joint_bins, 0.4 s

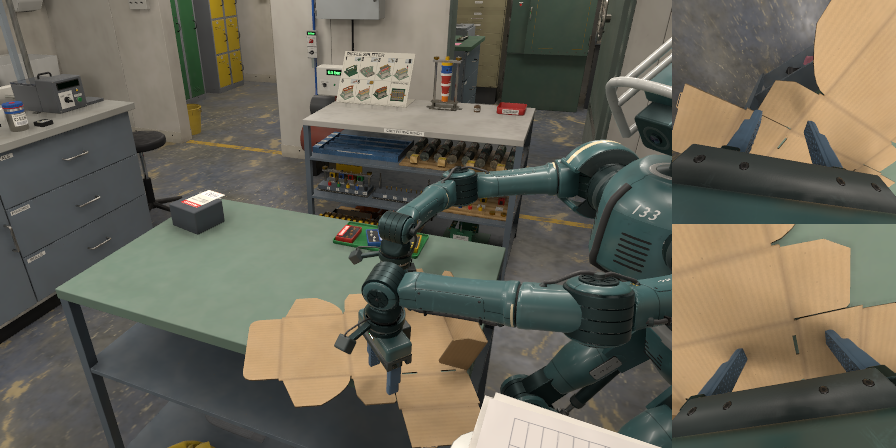R joints 82 17 -81 70 -100 93 -128, 551 -76 15, 1 0 -100, 0 -100 0, 110. L joints 97 19 -107 51 -69 81 -131, 609 149 44, -2 -12 -99, 33 -94 11, 60. Torso joints 252. Base. Camera 729 842 706, -5 -89 -45, -100 7 -3

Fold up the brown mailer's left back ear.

128 128 128 128 128 128 128 255 124 119 131 105 119 137 52 138 128 128 128 128
